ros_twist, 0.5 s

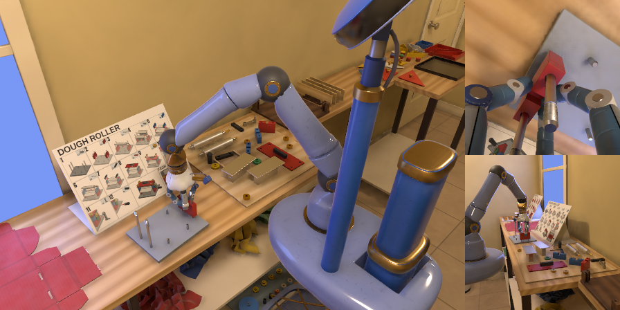R 400 319 67, 0 -8 -100, -11 99 -8, 13, tips 0 -21 146, 7 9 142, -7 9 142. Base. Camera -396 796 909, 62 -53 -58, -66 -75 -1

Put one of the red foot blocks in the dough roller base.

twist: {linear: {x: -0.001, y: -0.001, z: -0.024}, angular: {x: 0.00, y: 0.00, z: 0.00}}
gripper: {position: 0.012}
thumb: {thumb_x: 0.000, thumb_y: -0.017, thumb_z: 0.004}
index: {index_x: 0.017, index_y: 0.011, index_z: 0.007}
middle: {middle_x: -0.014, middle_y: 0.010, middle_z: 0.006}
cmd_vel: {linear: {x: 0.000, y: 0.000}, angular: {z: 0.000}}
